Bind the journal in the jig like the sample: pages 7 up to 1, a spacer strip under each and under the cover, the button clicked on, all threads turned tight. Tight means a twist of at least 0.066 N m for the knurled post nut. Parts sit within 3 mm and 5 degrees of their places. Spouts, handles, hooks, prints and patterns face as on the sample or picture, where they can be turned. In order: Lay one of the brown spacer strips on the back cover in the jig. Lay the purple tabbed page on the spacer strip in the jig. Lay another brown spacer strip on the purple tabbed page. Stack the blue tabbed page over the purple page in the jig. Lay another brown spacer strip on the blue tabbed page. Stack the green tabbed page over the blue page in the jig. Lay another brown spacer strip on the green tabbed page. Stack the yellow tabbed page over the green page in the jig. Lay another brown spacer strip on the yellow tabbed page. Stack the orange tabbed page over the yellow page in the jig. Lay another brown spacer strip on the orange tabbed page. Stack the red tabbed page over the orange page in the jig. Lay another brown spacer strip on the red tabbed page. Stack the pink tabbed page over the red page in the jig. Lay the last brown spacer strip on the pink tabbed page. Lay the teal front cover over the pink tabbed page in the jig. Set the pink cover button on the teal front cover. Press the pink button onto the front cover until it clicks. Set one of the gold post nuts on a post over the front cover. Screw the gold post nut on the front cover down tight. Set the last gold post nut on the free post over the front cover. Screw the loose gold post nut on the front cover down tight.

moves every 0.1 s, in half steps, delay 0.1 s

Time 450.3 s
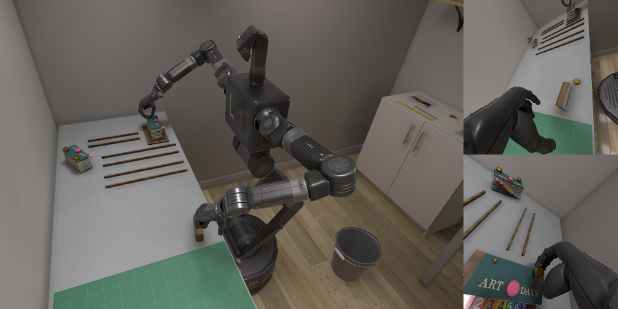C536 R394716628500600499400500499018t515530624i524563625m506564625r490543556l478542551e477635670 L493704425500600500589500454052t515499624i515407625m506456574r491460566l479461560e586632418

R496500498503600499500t501510497
R496500500501612498500
R496500500501618498500
R496500500501620498500e424574446
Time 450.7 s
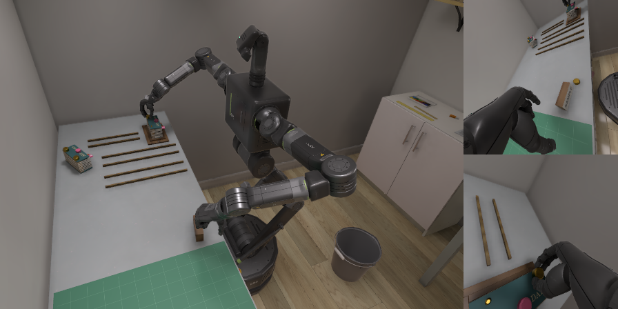C536 R394715628500600499423500564018t515530624i524562625m506564626r490543556l478542551e466648665 L493704425500600500589500454052t515499624i515407625m506456574r491460566l479461560e586632418

R498500499502616496500
R498498499504604497500
R501500498502580496500
R501500498501550498500t500506499i500498499m500497499
